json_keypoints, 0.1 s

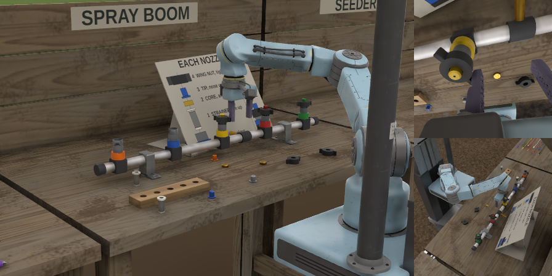R 580 -17 941, 0 -1 -100, 1 -100 1, 58. Base. Camera -745 1193 1375, 74 -62 -27, -64 -77 1
{"arm": {"points": [580.3, -15.6, 1061.1, 579.5, 22.0, 940.6, 580.5, -56.1, 941.6]}, "base": [0.0, 0.0, 0.000]}

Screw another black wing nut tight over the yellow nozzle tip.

{"arm": {"points": [573.4, 5.4, 1061.1, 572.2, 42.8, 940.6, 573.3, -35.3, 941.7]}}
